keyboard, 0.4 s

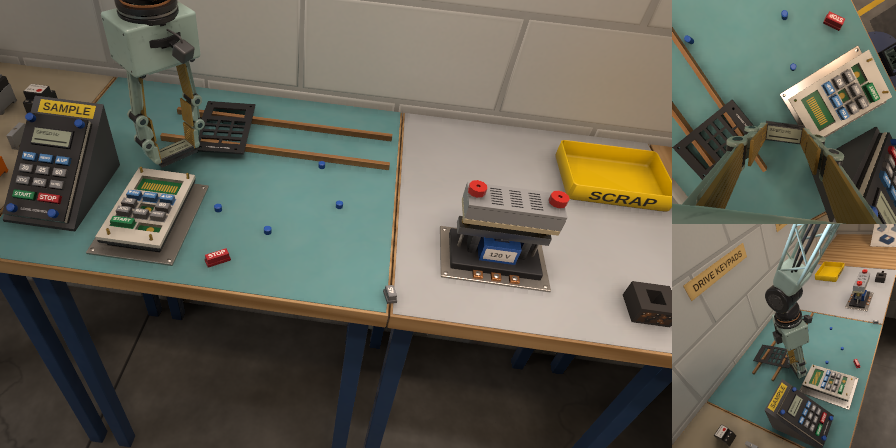R -262 596 806, 0 100 0, -73 0 -69, 67. Camera 669, 5 70 71, 100 -6 0

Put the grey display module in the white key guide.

> a1 r18 s14 q36 x6
